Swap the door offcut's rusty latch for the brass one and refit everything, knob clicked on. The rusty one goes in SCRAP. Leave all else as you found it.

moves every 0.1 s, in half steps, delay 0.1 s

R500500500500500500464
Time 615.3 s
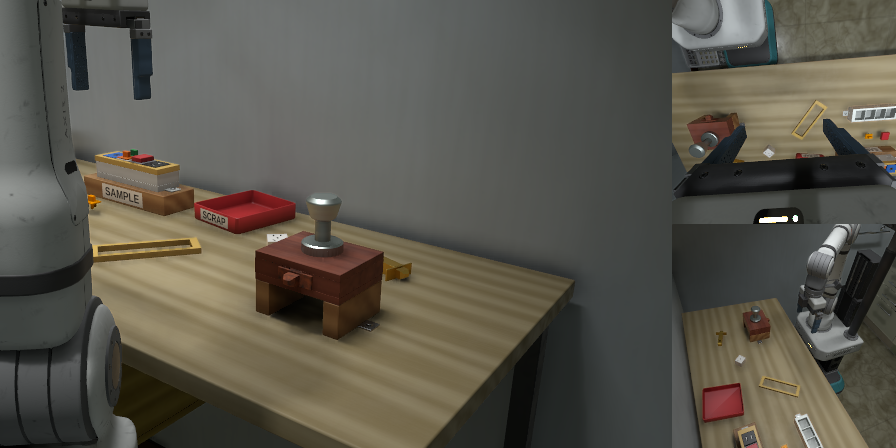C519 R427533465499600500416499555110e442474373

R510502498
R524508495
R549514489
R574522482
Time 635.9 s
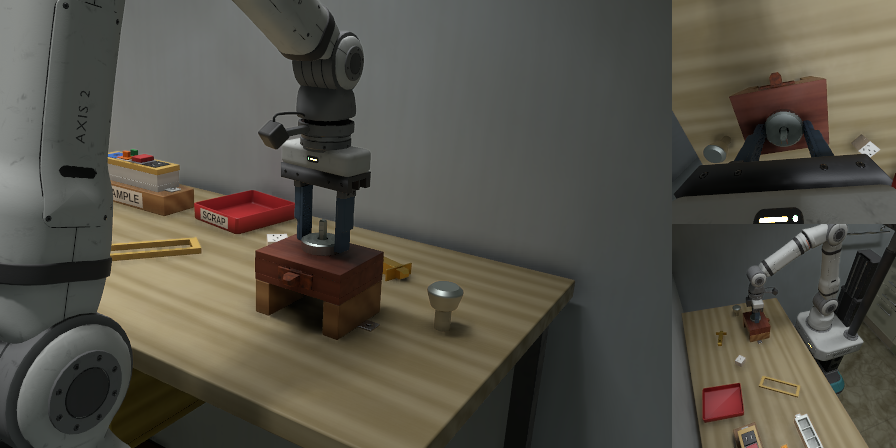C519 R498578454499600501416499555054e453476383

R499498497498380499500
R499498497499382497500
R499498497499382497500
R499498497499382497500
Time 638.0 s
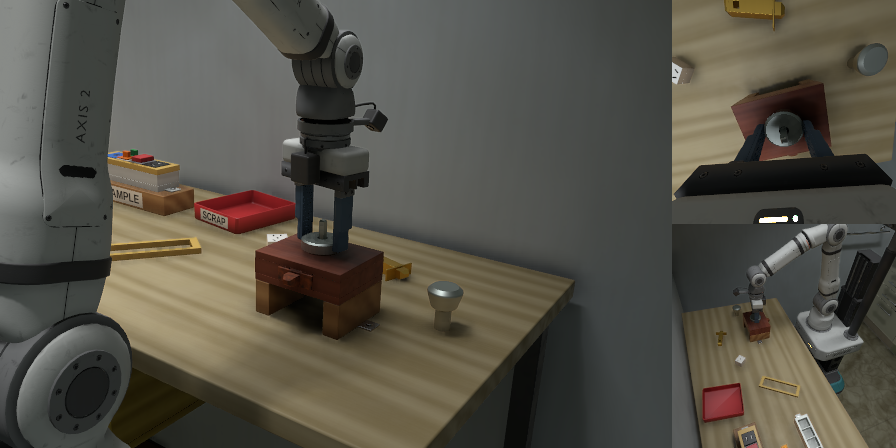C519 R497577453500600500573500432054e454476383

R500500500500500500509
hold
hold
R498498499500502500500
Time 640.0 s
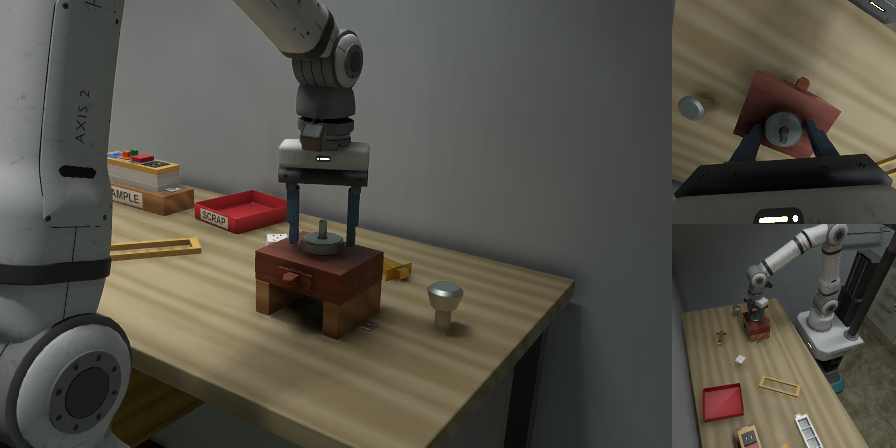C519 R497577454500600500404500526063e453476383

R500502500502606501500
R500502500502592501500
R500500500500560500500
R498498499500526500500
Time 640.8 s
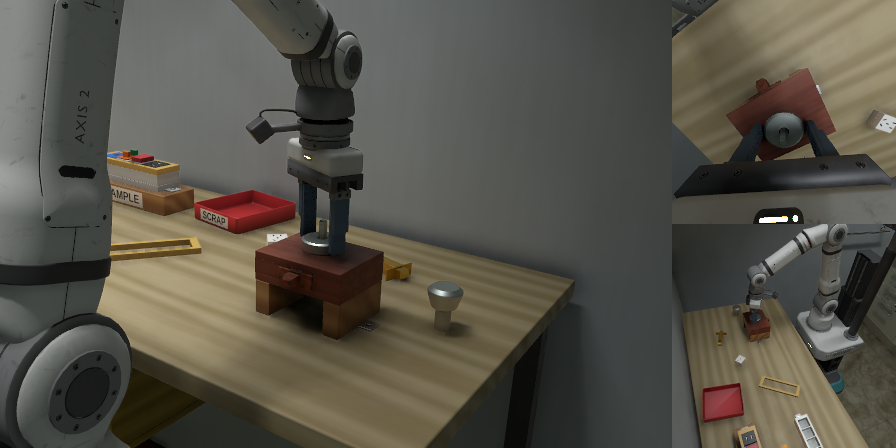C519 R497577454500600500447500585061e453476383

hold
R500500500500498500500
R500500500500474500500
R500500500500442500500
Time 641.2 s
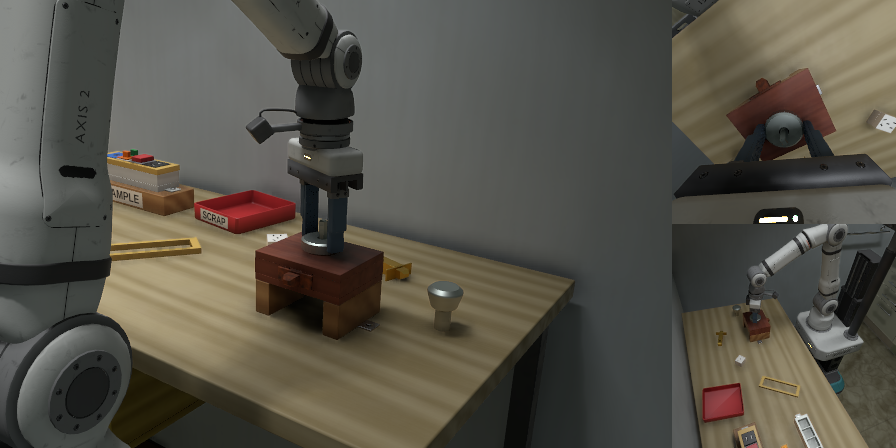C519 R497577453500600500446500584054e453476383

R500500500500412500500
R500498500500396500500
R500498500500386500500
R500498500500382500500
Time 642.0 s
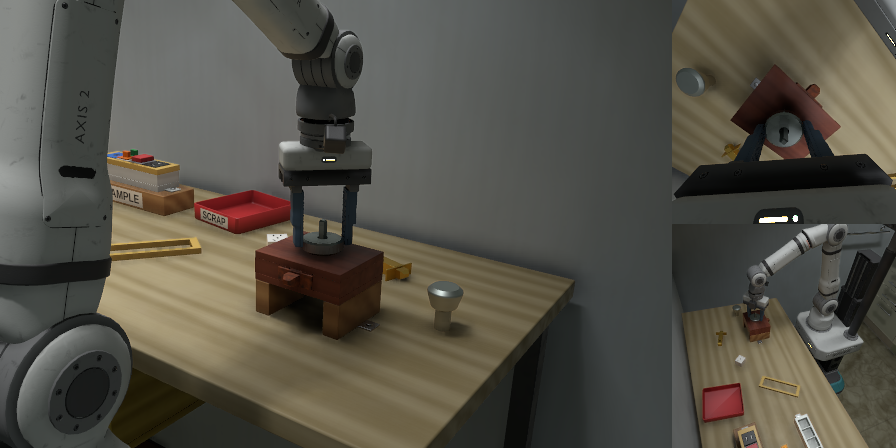C519 R498577453500600501405500468054e453476383

R498498499498382499500
R498498499498382499500
R498500499499382502500
R498498499499384502500
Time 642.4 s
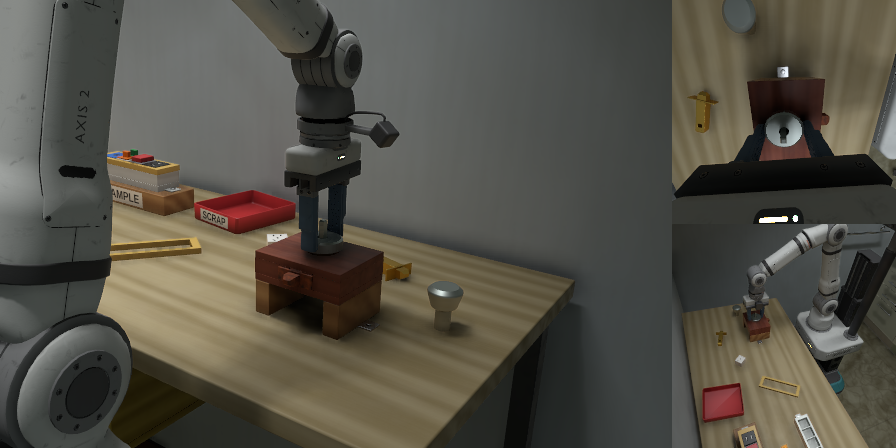C519 R498577453500600500458500409054e453476383

R498498499499384502500
R498496499500384500500
R498496499500392500500
R498496499500408500500
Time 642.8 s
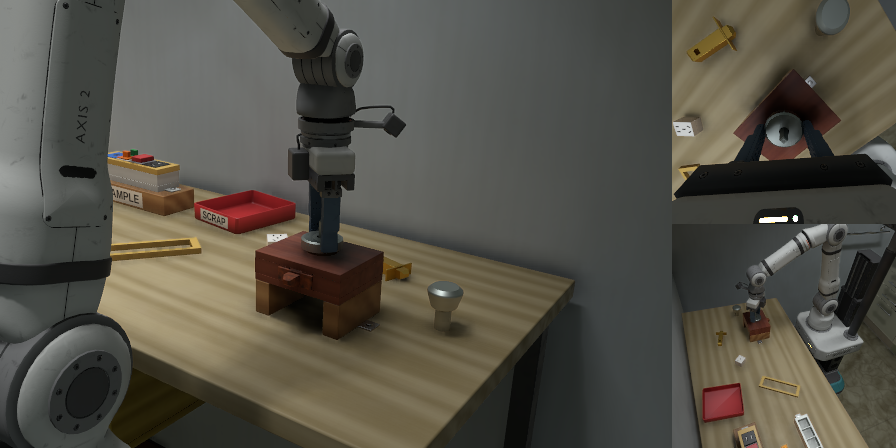C519 R498577454500600500545500411054e453476383

R500496500500440500500
hold
hold
hold
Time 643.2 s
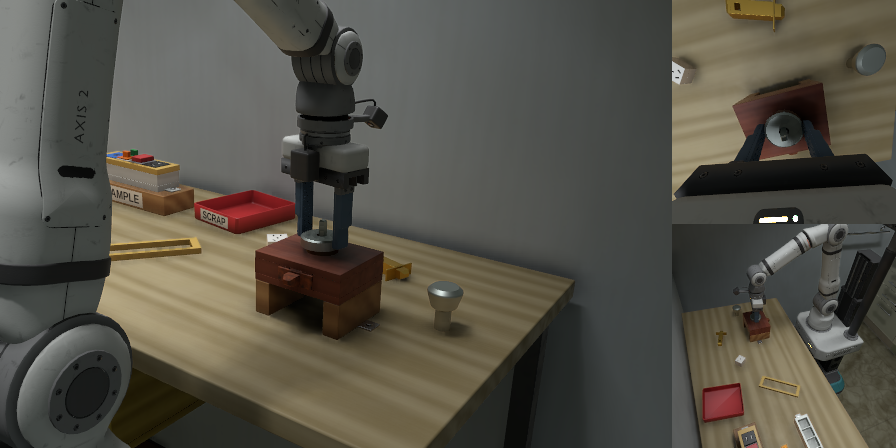C519 R497576453500600500573501432054e453476383

R500486500
R500470500
R500454500
R502448496498502499500
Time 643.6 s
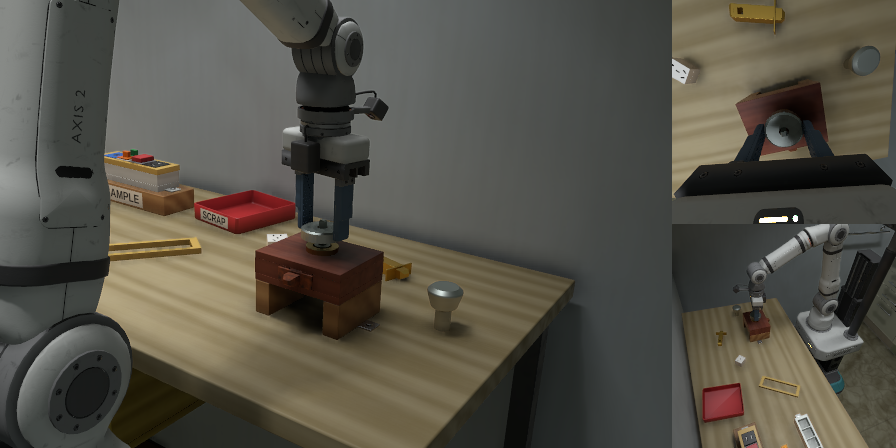C519 R497571454500600501573501432054e452476381

R511450485500516500500
R525462468500536500500
R545486443500560500500
R560508424500578500500
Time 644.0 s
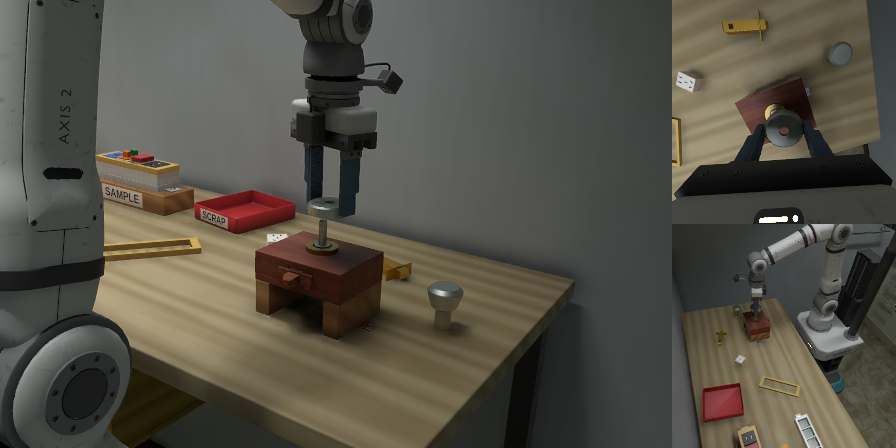C519 R502564448500600500556501417054e450475376

R569526415500588500500
R569538415500590500500
R564552421498590499500
R559566426498590499500
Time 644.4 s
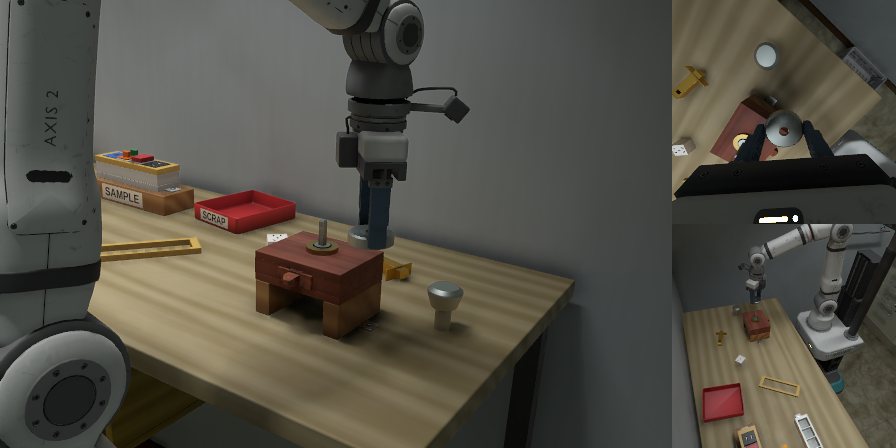C519 R514569433499600501505501400054e451475374

R550582437498590499500
R540592450500588500500
R526594470500582500500
R514588482500572500500
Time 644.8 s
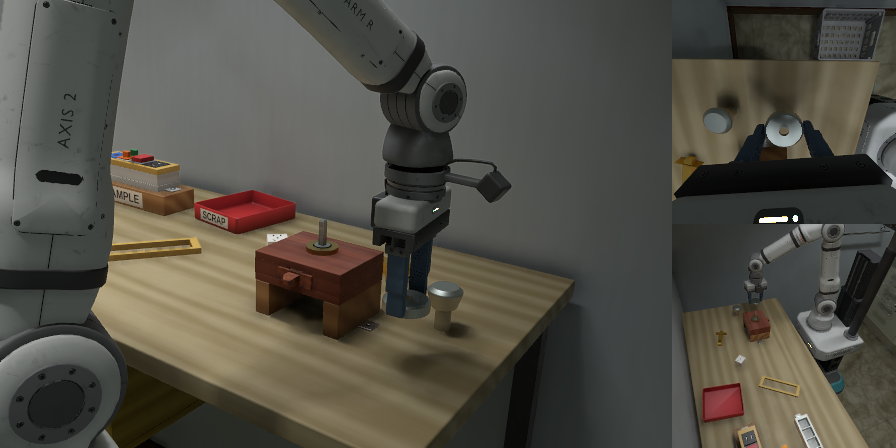C519 R524588421499600501441500419054e460476378

R506568492498546499500
R502548496498522499500
R500530500
R499522502
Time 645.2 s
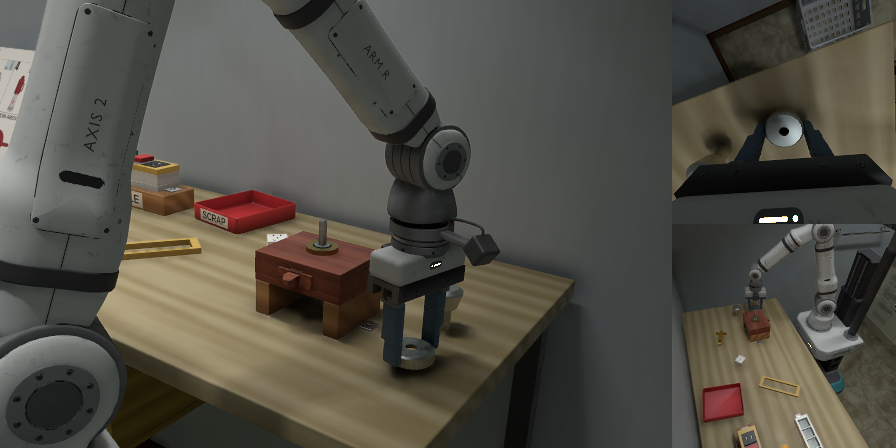C519 R525599420499600500425500434054e467478382

R500510500
R500504500
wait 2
R500502500
R499500497500500500514
R499498497
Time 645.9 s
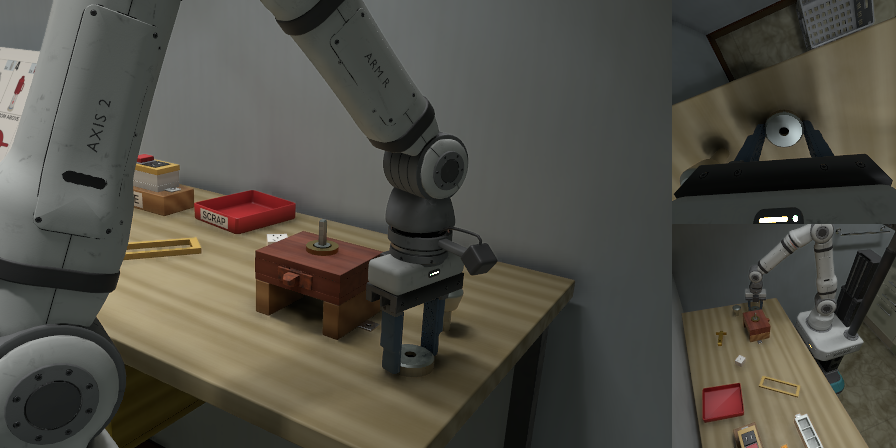C519 R525600420500600500425500434054e467478382

hold
hold
hold
hold
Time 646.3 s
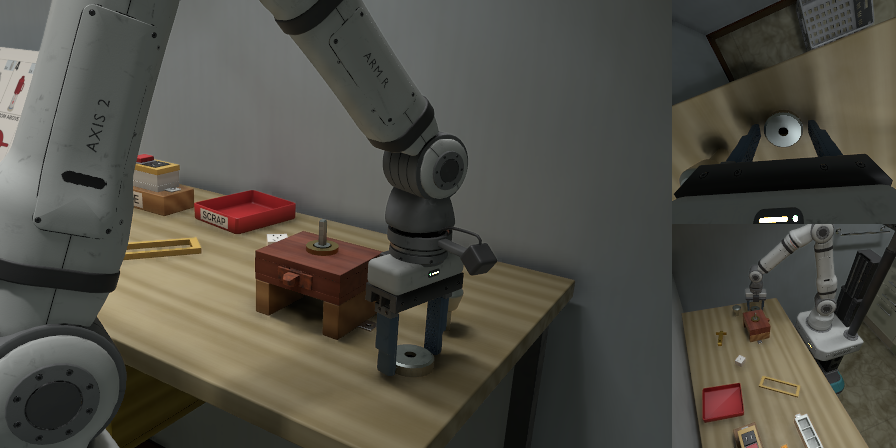C519 R525600419500600500425500434068e467478382

R500486500
R499466502500502500460
R496436505500514500500
R490416513500532500500
R480406526500550500500
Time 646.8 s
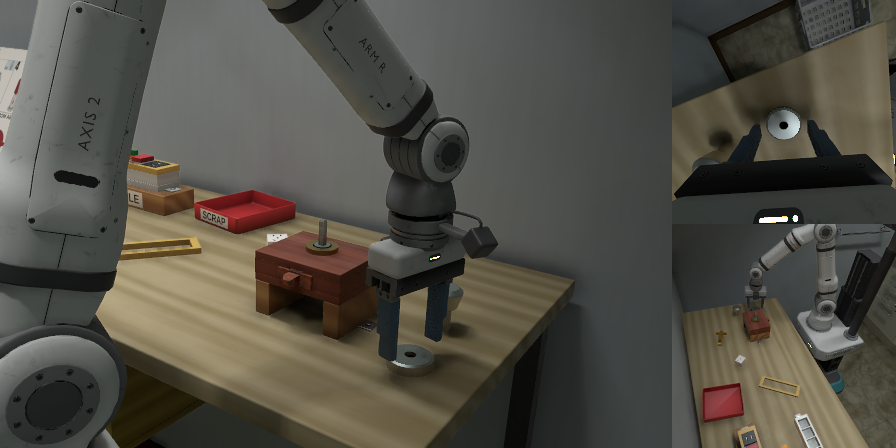C519 R524594420500600500422500437061e463477380

R467408540500562500500
R456418555500568500500
R449428565502570501500
R443442573501572503500
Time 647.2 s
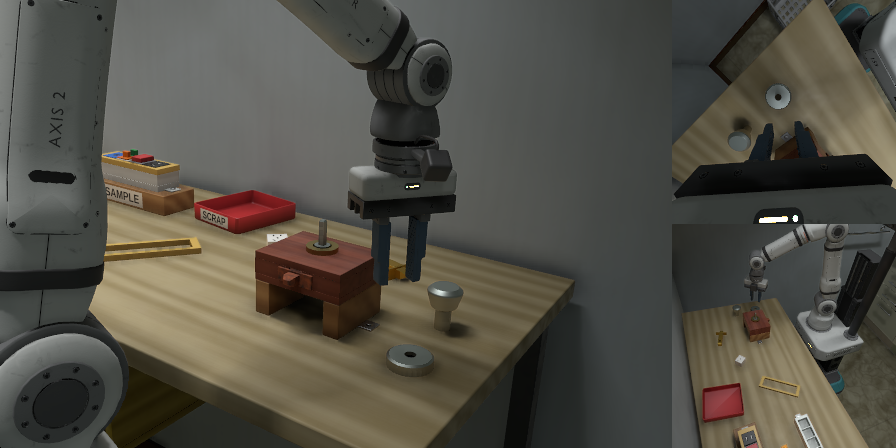C519 R517574429500600500403500477028e452475374

R440450576501572503500
R436462579500572500500
R436474579500570500500
R445498570502564501500
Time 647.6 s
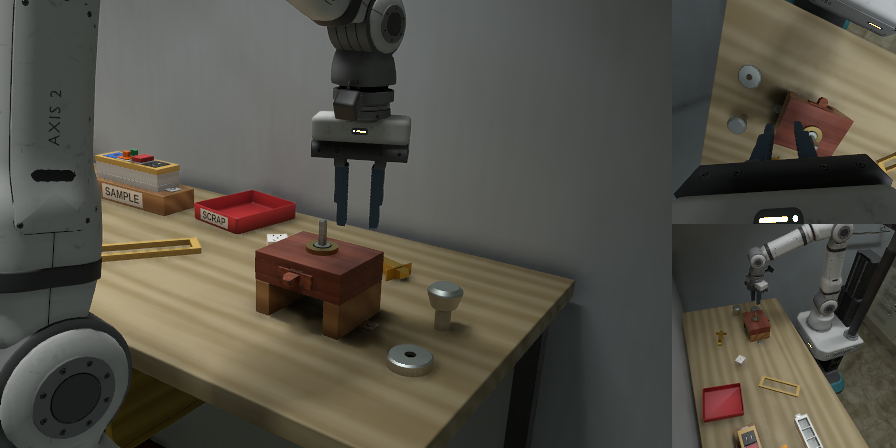C519 R507565442500600500402500520028e450475375

R459520554502554501500
R475540531502534501500
R490548513501516503500
R499544502
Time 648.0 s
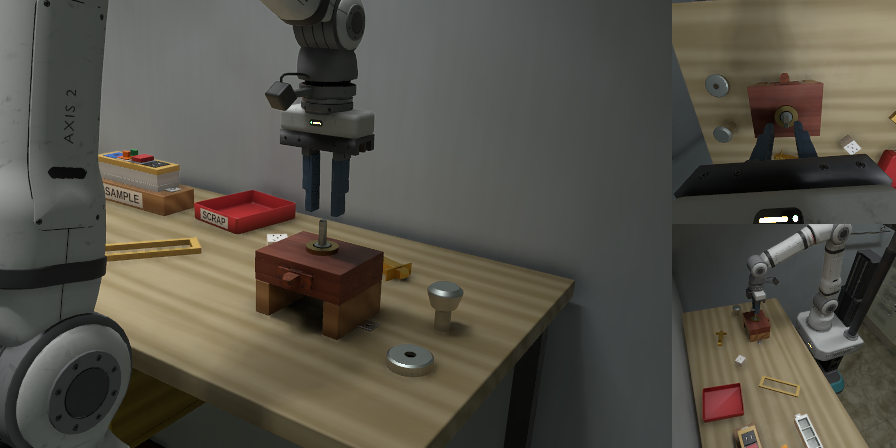C519 R497567453500600500416500554028e451475379

R500530500502502501472
R500514500
R500506500
hold
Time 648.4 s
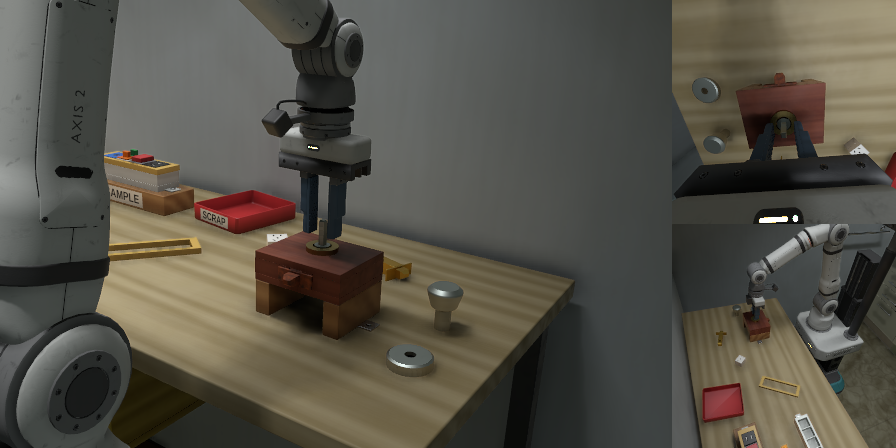C519 R497574454499600501417499556019e453476382

hold
hold
hold
R500498500
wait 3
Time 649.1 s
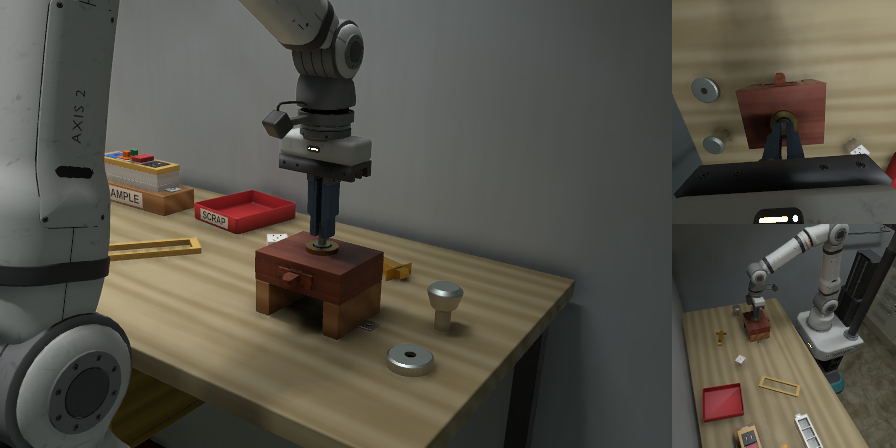C519 R497574454499600501417499556006e453476382

R500486500
R500470500
R500456500
R501450498
R505450494
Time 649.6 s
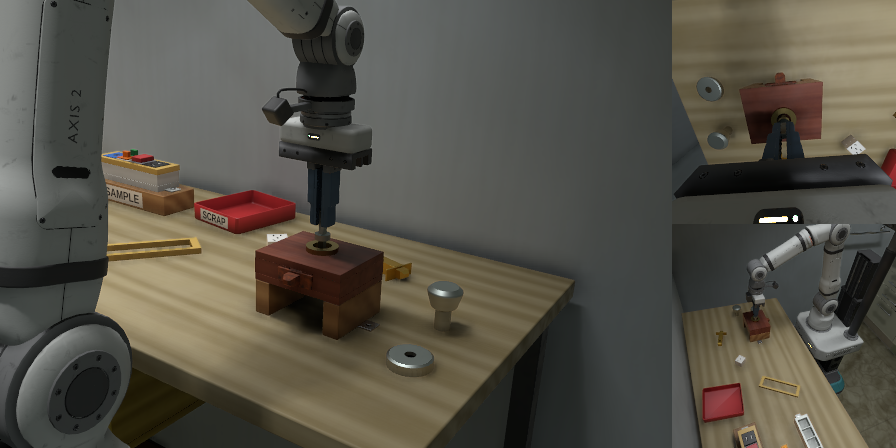C519 R497569454499600501417499556006e452475380

R512456483
R531470461
R550482437
R564494419498500499500
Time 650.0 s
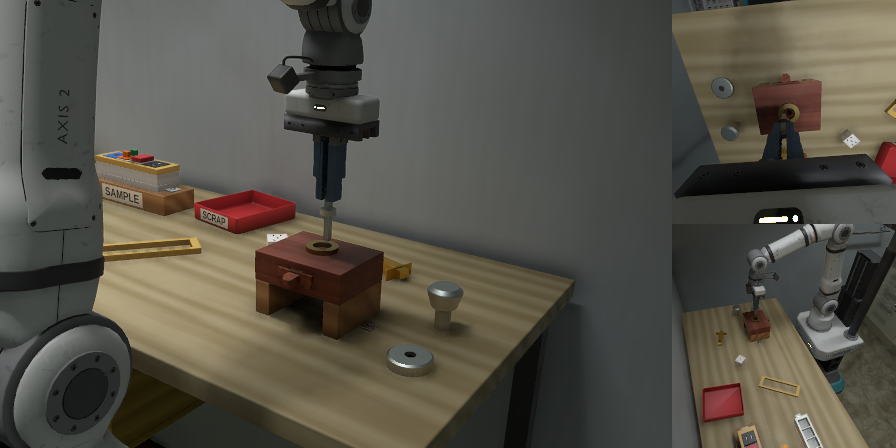C519 R501561449499600501417499556006e449475375

R570504413
R570516413
R568528416
R560550424
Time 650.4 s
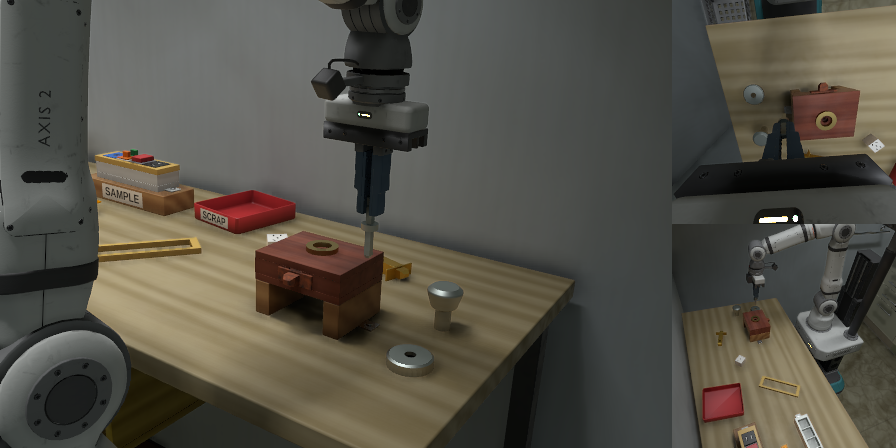C519 R515562432499600501417499556006e449475372

R552568438
R535578456
R520576476
R507560490
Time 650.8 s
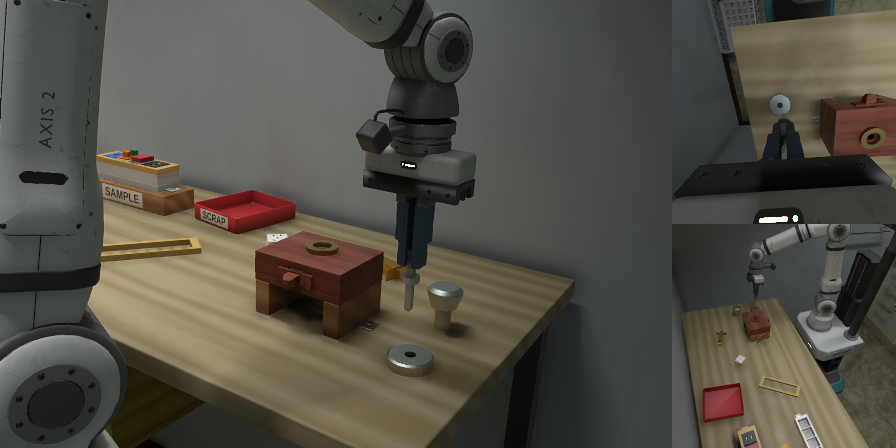C519 R524573421499600501417499556006e454475374

R502538496
R501518498
hold
hold
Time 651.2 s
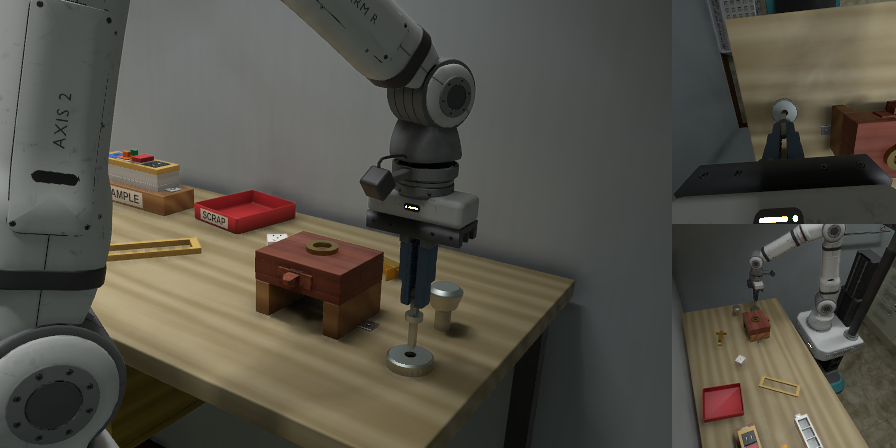C519 R525582419500600500417500556006e457476376

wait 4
R500500500
R498504499
R498508499
R498510499
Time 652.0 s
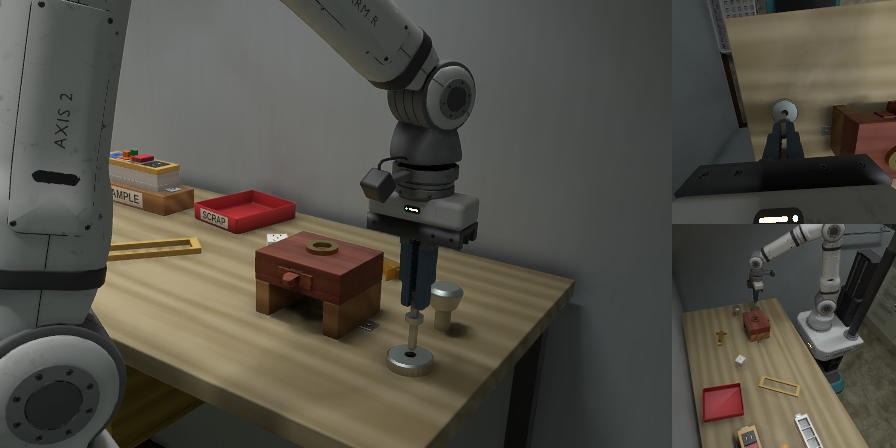C519 R525582419500600500417500556006e458476376

R500512500
R500512500
R500512500
R500510500
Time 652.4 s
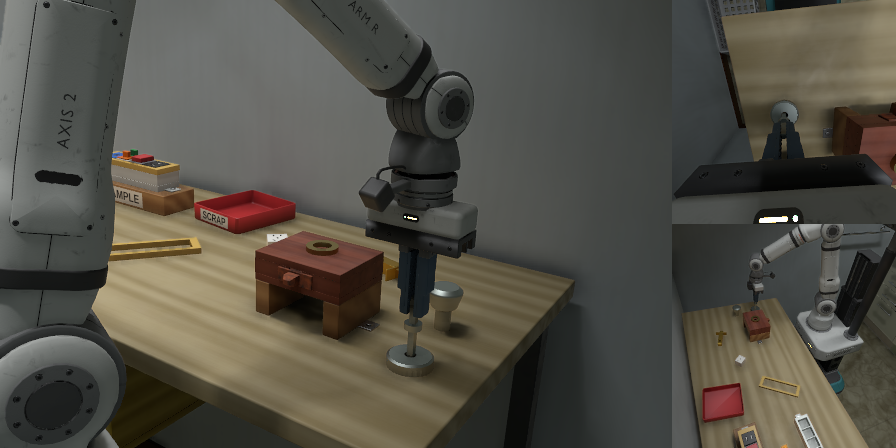C519 R525585419500600500417500556006e459476377

R500512500
R500512500
R500512500
R500500500
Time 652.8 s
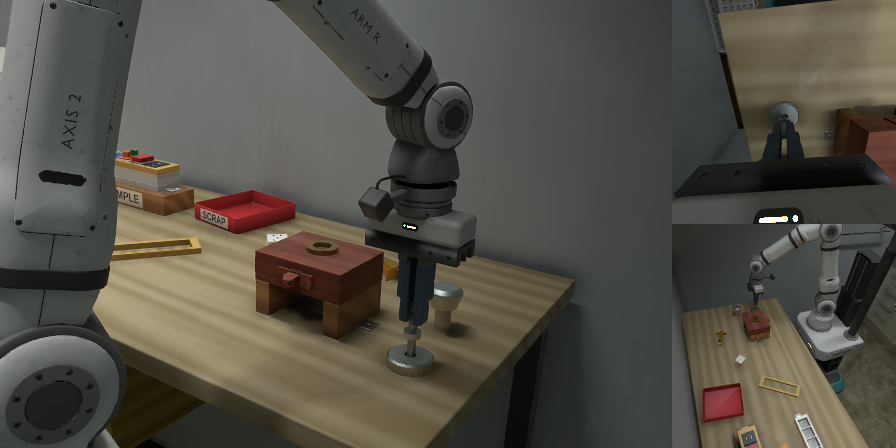C519 R525587419500600500417500556006e460476377

hold
hold
hold
hold
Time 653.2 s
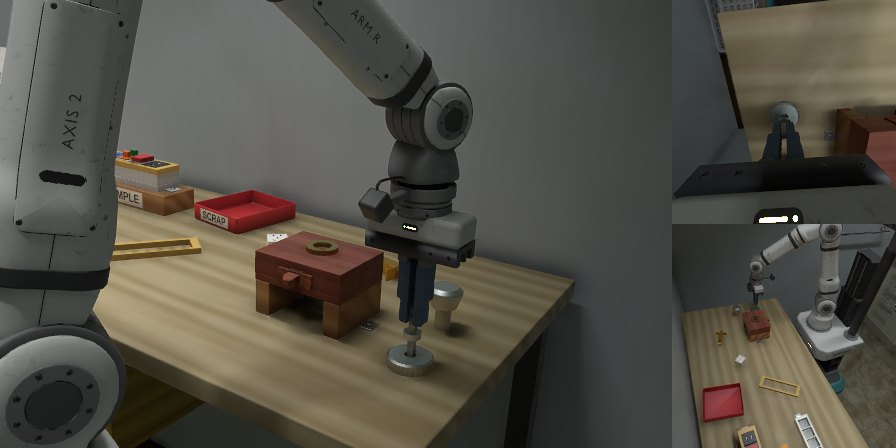C519 R525587419500600500417500556006e460476377

hold
R500500500500500500520
hold
hold
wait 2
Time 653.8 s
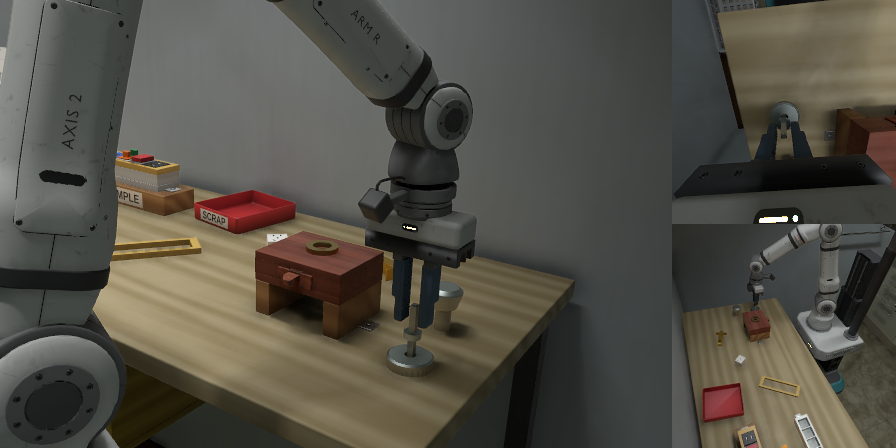C519 R525587419500600500417500556026e460476377

hold
hold
hold
hold
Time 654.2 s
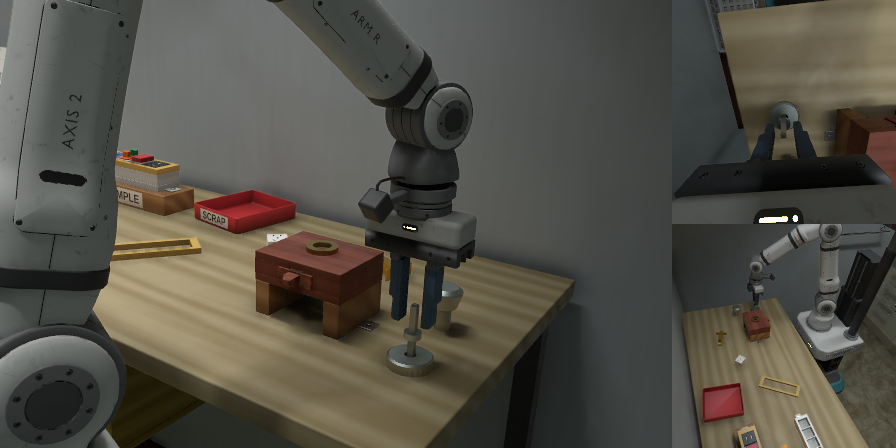C519 R525587419500600500417500556026e460476377

hold
R500484500
R497468501500500500510
R489450504
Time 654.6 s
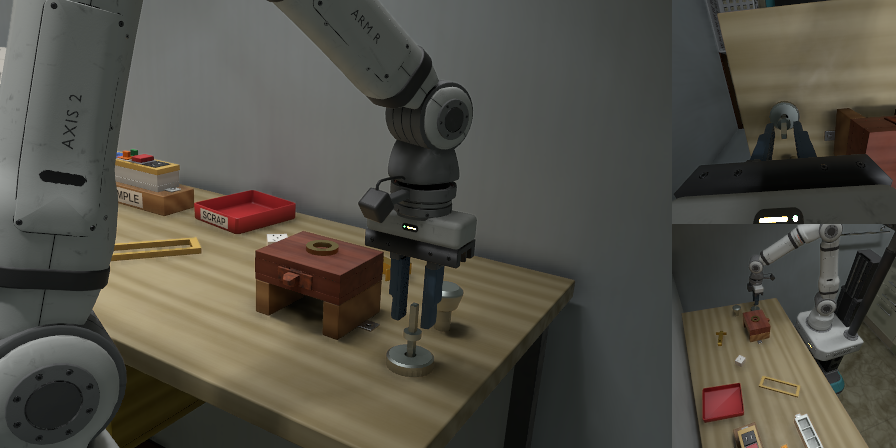C519 R525587419500600500417500556026e459476377

R475444511
R448452527
R420468541
R402484548
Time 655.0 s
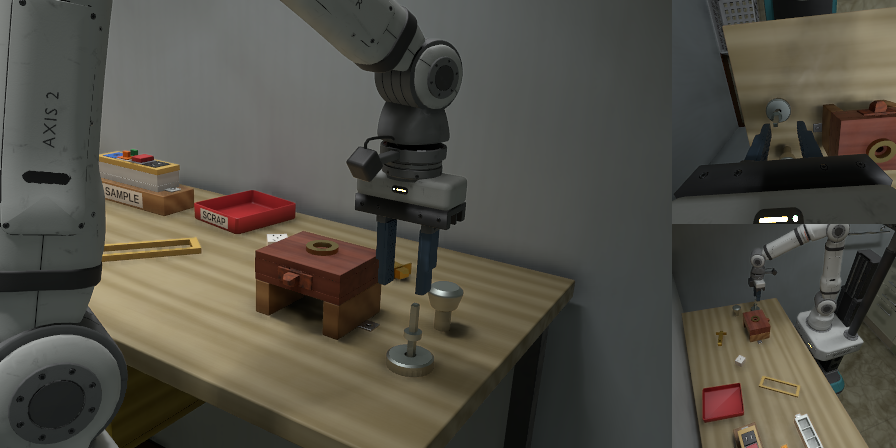C519 R517576423500600500417500556036e450475372

R397494548
R399502549
R404510549
R420518541
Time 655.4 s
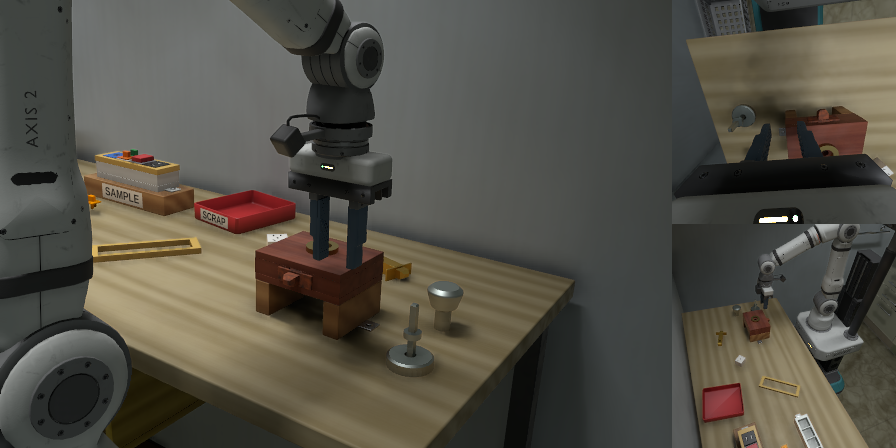C519 R500575432500600500417500556036e445474369

R440526530501500503500
R468538518
R489546510
R501542507
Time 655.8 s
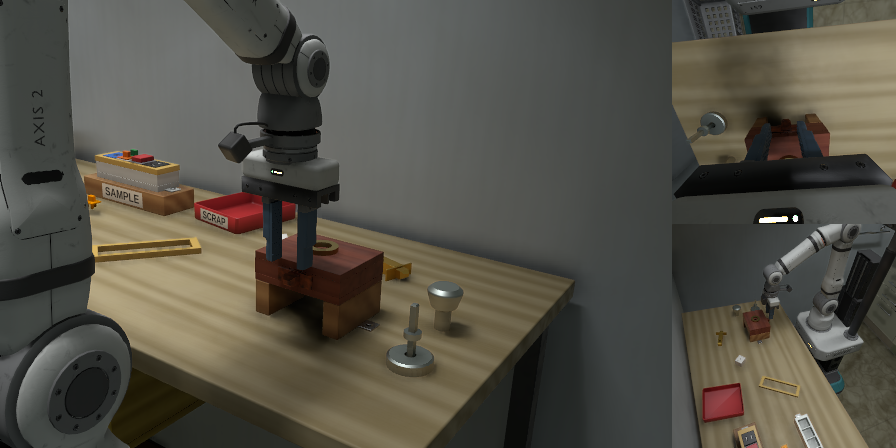C519 R487579438500600500417500556036e445474370

R504532506
hold
R500506500
hold
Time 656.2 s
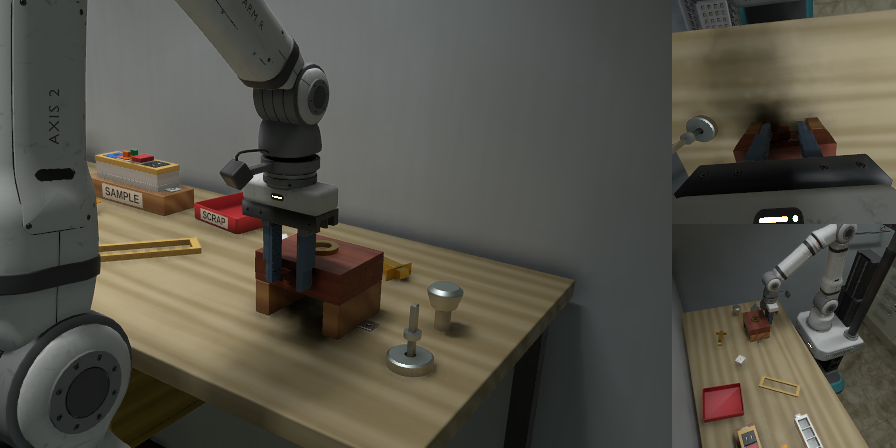C519 R488586439499600500417499556036e447475374

R500500500500500500464
hold
hold
hold
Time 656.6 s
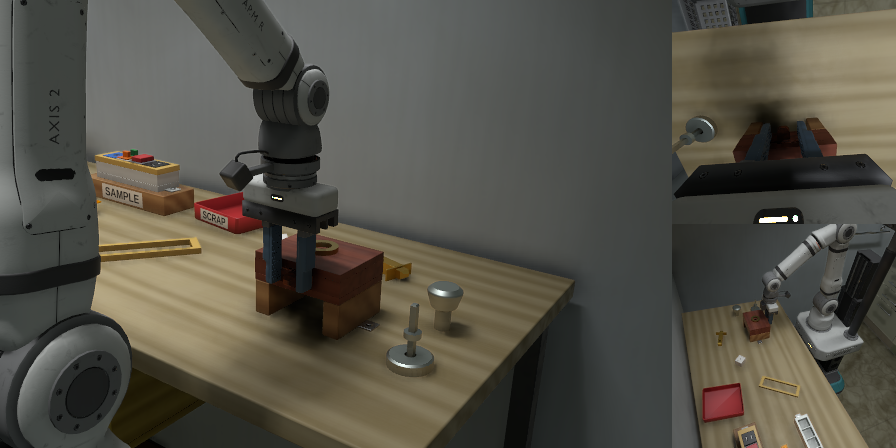C519 R488586439499600500417499556030e448475374

hold
hold
hold
hold
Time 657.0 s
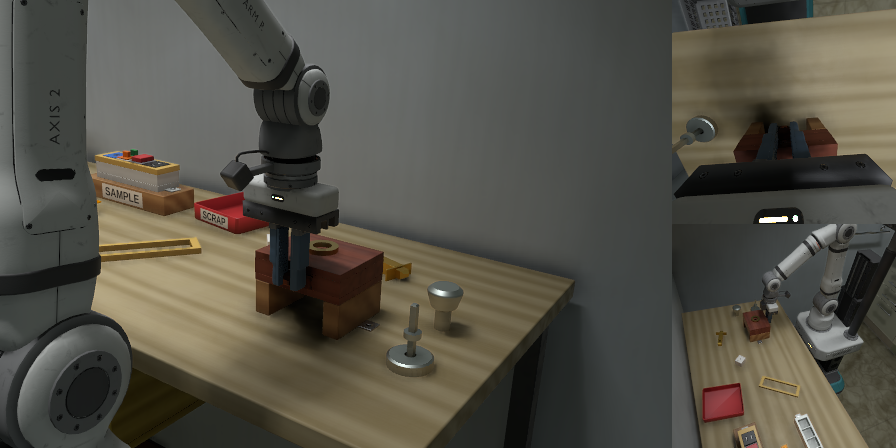C519 R488586439499600500417499556016e448475374

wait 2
R491500490
R484500477
R472500459
R464500444
R459500440
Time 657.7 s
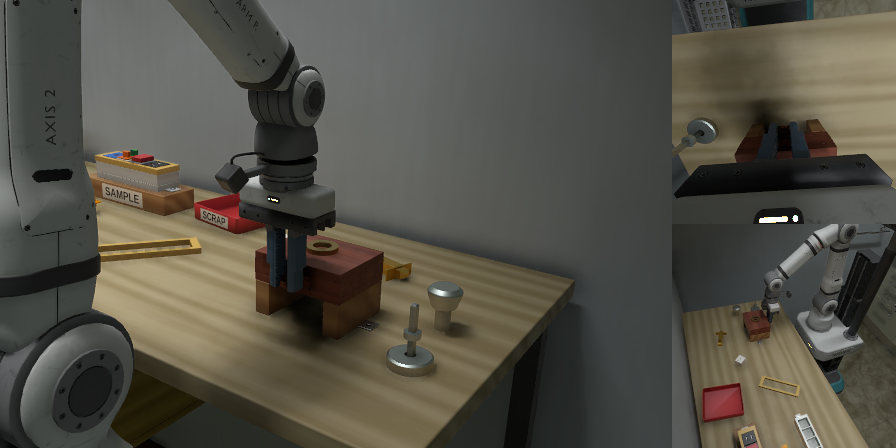C519 R486586436500600502417499556016e444474368

R459500440
R461498441
R462496444
R463480460497498501500
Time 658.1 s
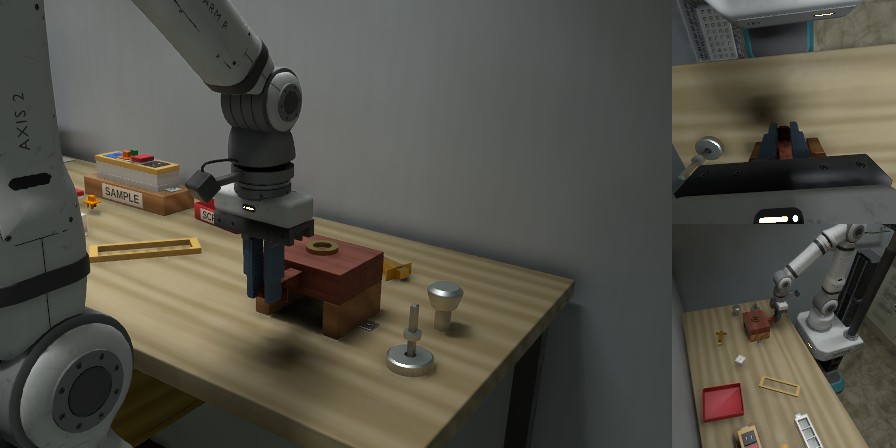C519 R480586427500600501417499556016e440474361

R456462467
R448434479497496503500
R445418500498492504500
R447430535496490505500
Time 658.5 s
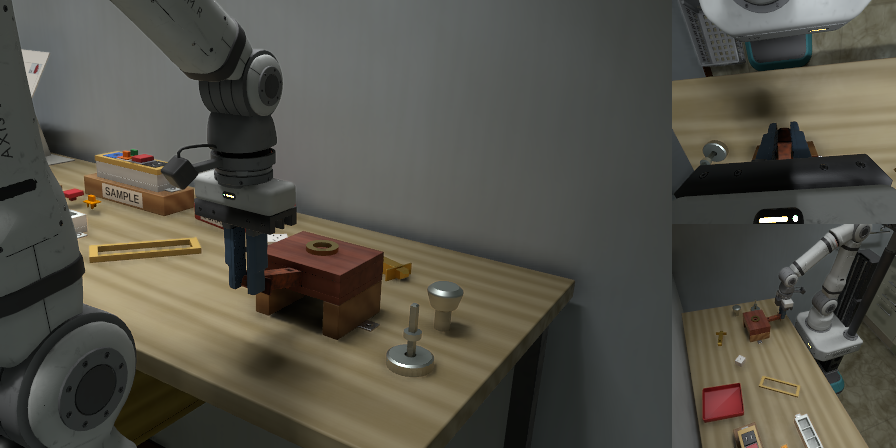C519 R476580425501600502418500557018e435476352

R459450576498490504500
R477480610499492502500
R483496626503490499500
R491516652513484499500
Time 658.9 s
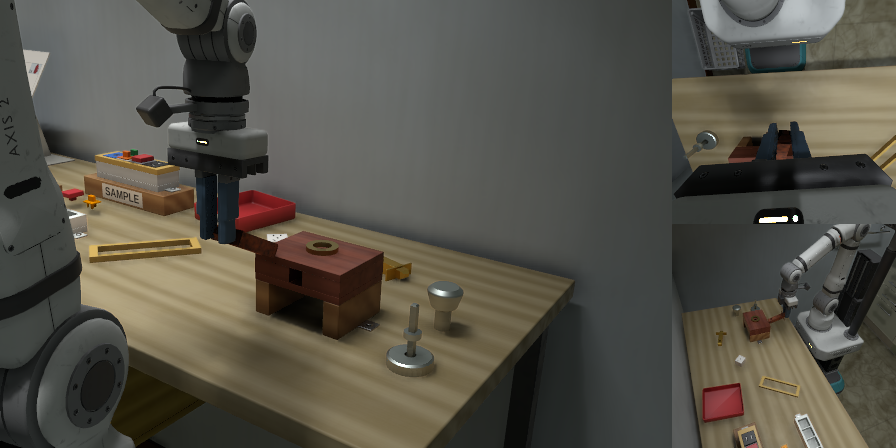C519 R466569434498600495416502554018e439475357

R508508508499500502500
R508504508
R505504509498500499500
hold
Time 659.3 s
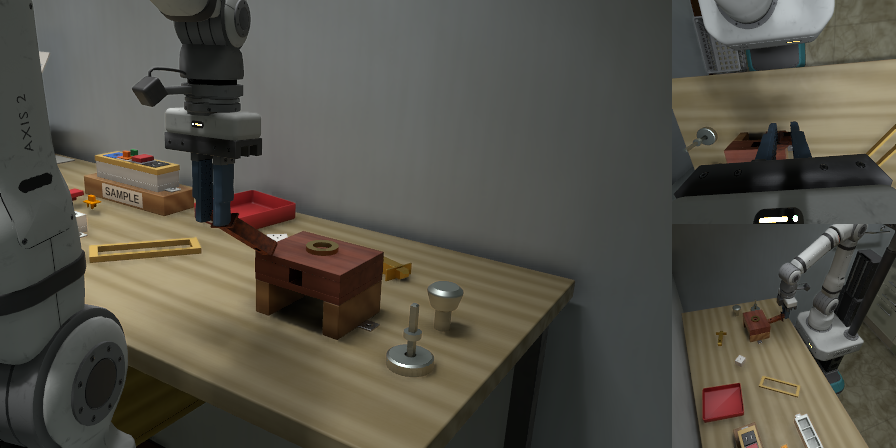C519 R465566437499600492417504555018e441474359

hold
R506506507
R504504506
R505504504
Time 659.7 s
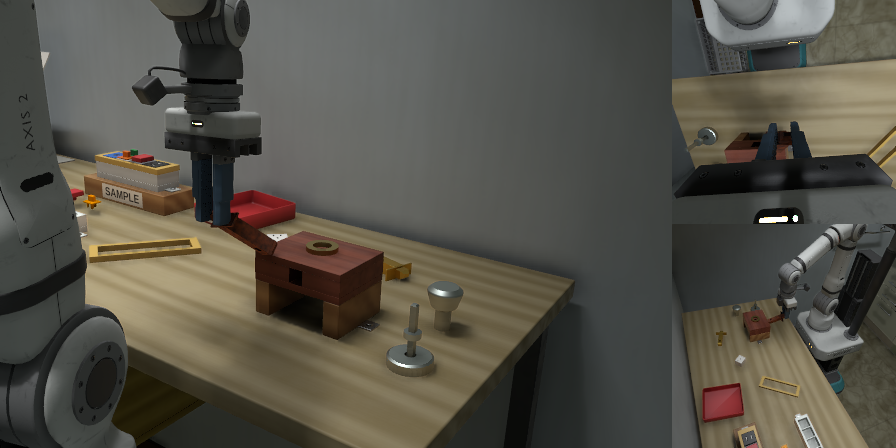C519 R465566437499600491417504555018e441474359

R503502503
R501502503
R499500502
R500498500
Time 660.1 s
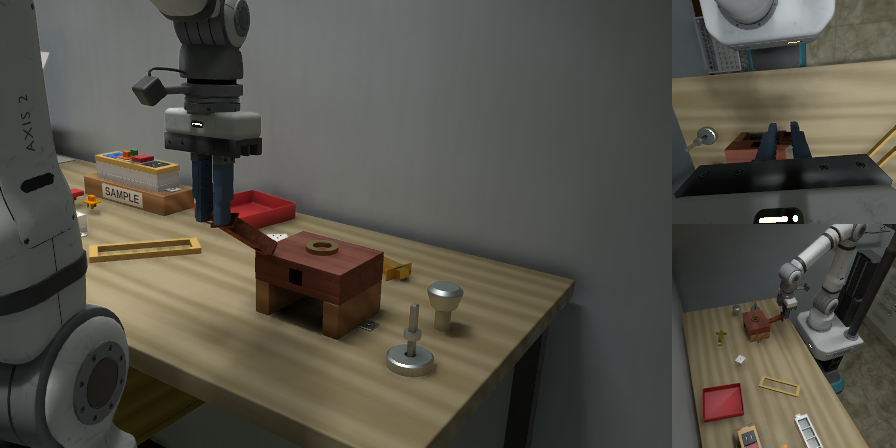C519 R465566437499600492416504555018e441474359

R499496497506498501500
R496492494509500500500
R493488490509500500500
R493488490507500499500
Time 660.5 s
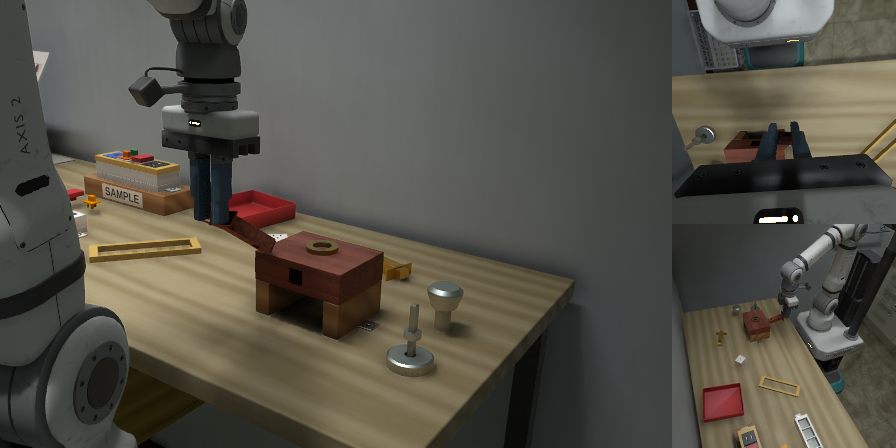C519 R464565436499600497416501554018e439475354

R494490493507500499500
R494492493507500499500
R495494496
R498498499502500501500
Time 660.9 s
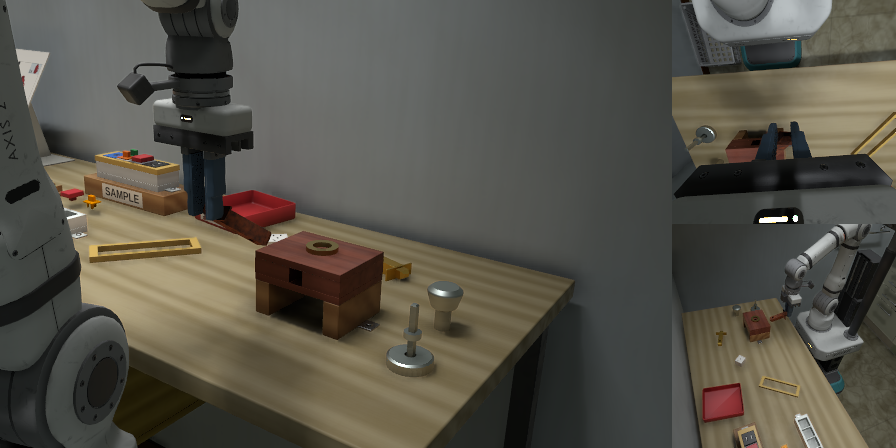C519 R463563435500600501416499554018e438476350

hold
hold
hold
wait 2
R500490504
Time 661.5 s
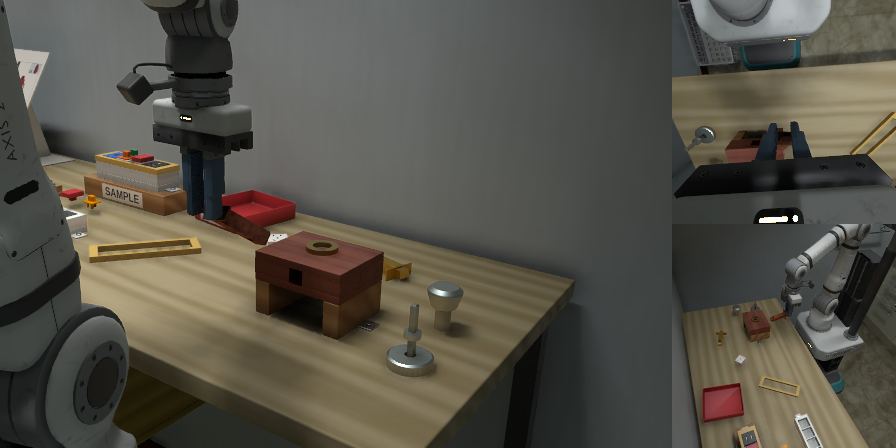C519 R463563435500600501416499554018e438476349

R500482515503500499500
R498488545503498497500
R495502575506494496500
R495516601510490493500
